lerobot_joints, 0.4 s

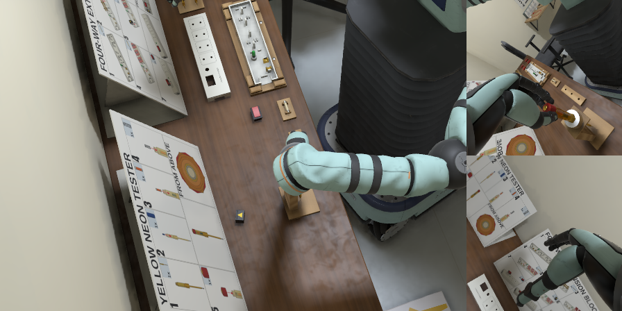R joints 122 74 -87 109 -119 89 -143, 518 -180 1167, 0 0 -100, 100 0 0, 81, tips 13 -10 103, 18 89 104, 3 90 105. L joints 72 46 -38 72 153 -128 -32, 525 174 996, 0 0 -100, 50 87 0, 11, tips 12 -27 104, 21 -50 105, 5 -51 105. Torso joints 233. Base. Camera 922 689 2380, -19 -39 -90, -82 56 -7
{"right_j1.pos": 122.3, "right_j2.pos": 74.0, "right_j3.pos": -87.2, "right_j4.pos": 109.1, "right_j5.pos": -118.7, "right_j6.pos": 88.9, "right_j7.pos": -142.5, "right_grip.pos": 100, "right_thumb_x.pos": 12.6, "right_thumb_y.pos": -10.3, "right_thumb_z.pos": 103.3, "right_index_x.pos": 17.8, "right_index_y.pos": 89.0, "right_index_z.pos": 104.3, "right_middle_x.pos": 3.4, "right_middle_y.pos": 89.6, "right_middle_z.pos": 105.3, "left_j1.pos": 72.0, "left_j2.pos": 45.5, "left_j3.pos": -38.0, "left_j4.pos": 71.8, "left_j5.pos": 152.7, "left_j6.pos": -128.1, "left_j7.pos": -31.7, "left_grip.pos": 14, "left_thumb_x.pos": 12.5, "left_thumb_y.pos": -26.8, "left_thumb_z.pos": 104.5, "left_index_x.pos": 20.5, "left_index_y.pos": -49.9, "left_index_z.pos": 105.4, "left_middle_x.pos": 4.9, "left_middle_y.pos": -50.9, "left_middle_z.pos": 105.4, "t1.pos": 232.9, "forward.pos": 0.0, "left.pos": 0.0, "turn_left.pos": 0.0}

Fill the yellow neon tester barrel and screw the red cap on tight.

{"right_j1.pos": 122.2, "right_j2.pos": 74.0, "right_j3.pos": -87.2, "right_j4.pos": 109.2, "right_j5.pos": -118.7, "right_j6.pos": 88.9, "right_j7.pos": -142.4, "right_grip.pos": 100, "right_thumb_x.pos": 12.6, "right_thumb_y.pos": -10.3, "right_thumb_z.pos": 103.3, "right_index_x.pos": 17.8, "right_index_y.pos": 89.0, "right_index_z.pos": 104.3, "right_middle_x.pos": 3.4, "right_middle_y.pos": 89.6, "right_middle_z.pos": 105.3, "left_j1.pos": 63.4, "left_j2.pos": 50.2, "left_j3.pos": -30.8, "left_j4.pos": 86.2, "left_j5.pos": 133.6, "left_j6.pos": -107.8, "left_j7.pos": -15.1, "left_grip.pos": 19, "left_thumb_x.pos": 12.3, "left_thumb_y.pos": -23.9, "left_thumb_z.pos": 104.9, "left_index_x.pos": 20.7, "left_index_y.pos": -52.5, "left_index_z.pos": 105.7, "left_middle_x.pos": 4.9, "left_middle_y.pos": -53.6, "left_middle_z.pos": 106.0, "t1.pos": 233.4, "forward.pos": 0.0, "left.pos": -0.2, "turn_left.pos": 0.0}
